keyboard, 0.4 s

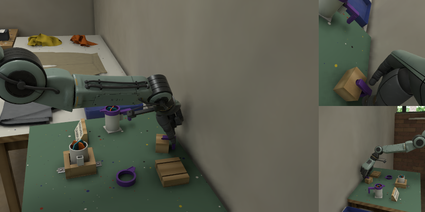R 75 539 843, 34 94 0, 3 -1 100, 16, tips 19 32 149, 20 81 151, 8 53 89, -13 49 80. Base. Camera 597, 2 45 89, 100 -5 0

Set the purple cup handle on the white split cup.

> f7
